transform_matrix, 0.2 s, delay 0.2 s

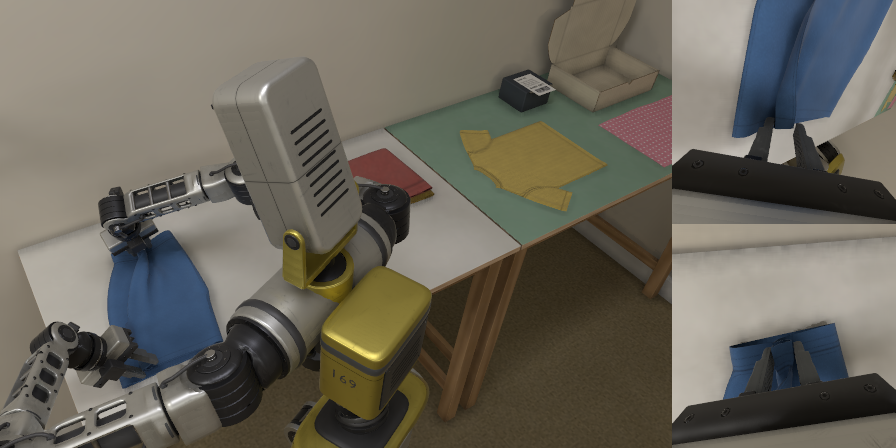R 609 -85 26, 24 -36 -90, -39 -88 25, 28. L 353 145 28, -26 -59 -77, -31 -70 64, 28. Base. Camera -341 577 1100, 39 -63 -67, -83 -56 4
right matrix: 0.886 -0.395 0.242 0.609 -0.296 -0.885 -0.359 -0.085 0.356 0.247 -0.901 0.026; gripper: 0.028
left matrix: 0.914 -0.309 -0.262 0.353 -0.405 -0.700 -0.588 0.145 -0.002 0.643 -0.766 0.028; gripper: 0.028
base: 0.000 0.000 0.000

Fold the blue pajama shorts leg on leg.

right matrix: 0.876 -0.395 0.277 0.614 -0.316 -0.904 -0.288 -0.074 0.364 0.165 -0.917 0.028
left matrix: 0.915 -0.308 -0.261 0.358 -0.404 -0.701 -0.588 0.157 -0.002 0.643 -0.766 0.028
